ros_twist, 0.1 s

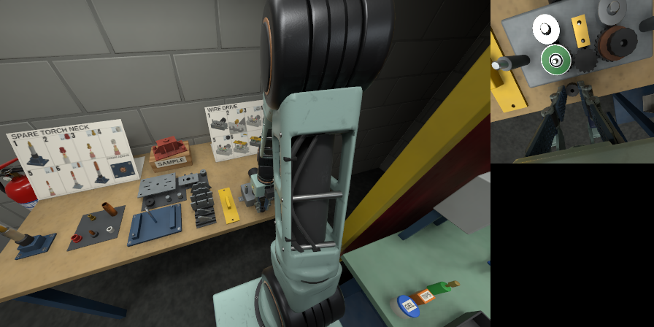R 347 -72 879, 1 0 -100, 2 -100 0, 25. Base. Camera 0 111 1478, 71 -22 -67, -29 -96 0

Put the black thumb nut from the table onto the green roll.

twist: {linear: {x: 0.001, y: -0.001, z: 0.019}, angular: {x: 0.00, y: 0.00, z: 0.09}}
gripper: {position: 0.000}
cmd_vel: {linear: {x: 0.000, y: 0.000}, angular: {z: 0.00}}
